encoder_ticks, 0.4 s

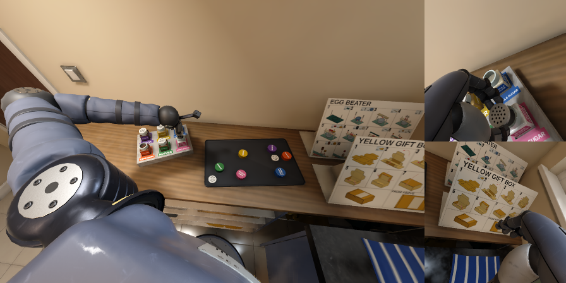R joints 58 105 -33 132 -86 73 -146, 378 -381 370, 0 0 -100, 100 0 0, 96, tips 15 -12 123, 21 106 124, 4 106 125, -13 107 122, -28 104 102. L joints 94 86 -117 125 37 -75 102, 424 442 124, 0 1 -100, -67 -74 -1, 30, tips 15 -23 124, 24 -68 125, 6 -68 125, -10 -42 56, -22 -41 51. Torso joints 839. Base. Head 34 50. Camera 114 42 635, 53 35 -77, 55 -83 0
2713,3242,1675,3547,1065,2878,391,96,15,-12,123,21,106,124,4,106,125,-13,107,122,-28,104,102,3120,3026,712,3474,2473,1196,3203,30,15,-23,124,24,-68,125,6,-68,125,-10,-42,56,-22,-41,51,839,0,0,2048,2429,2621

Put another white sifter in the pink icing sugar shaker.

2712,3241,1676,3547,1064,2878,391,96,15,-12,123,21,106,124,4,106,125,-13,107,122,-28,104,102,3117,3024,710,3470,2471,1200,3206,15,16,-37,121,23,-61,124,6,-61,123,-10,-43,56,-21,-41,51,839,0,0,2048,2429,2621
